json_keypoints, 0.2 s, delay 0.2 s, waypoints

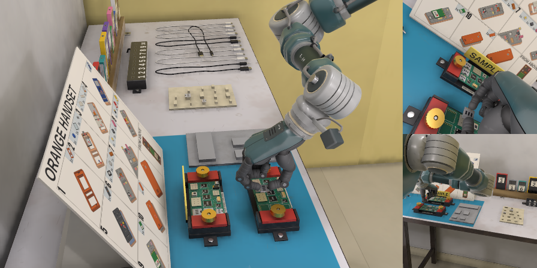R 466 70 52, 1 0 -100, 99 -10 1, 5, tips 17 32 106, 18 60 108, 6 44 71, -10 41 63, -21 39 57. Base. Camera 631 740 616, -7 -84 -54, -100 9 -2
{"arm": {"points": [465.1, 69.8, 172.3, 454.0, 71.0, 52.2, 478.5, 68.5, 52.5], "thumb": [17.2, 32.1, 106.2], "index": [18.1, 59.6, 107.8], "middle": [6.5, 43.9, 70.8], "ring": [-9.5, 41.0, 62.6], "little": [-21.3, 39.3, 56.7]}, "base": [0.0, 0.0, 0.000]}

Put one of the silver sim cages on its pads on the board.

{"arm": {"points": [464.1, 83.5, 148.3, 454.3, 85.0, 28.2, 476.8, 82.7, 28.5], "thumb": [17.1, 33.2, 105.2], "index": [18.1, 57.5, 106.9], "middle": [6.4, 43.9, 70.6], "ring": [-9.6, 41.2, 62.5], "little": [-21.1, 39.3, 56.6]}}
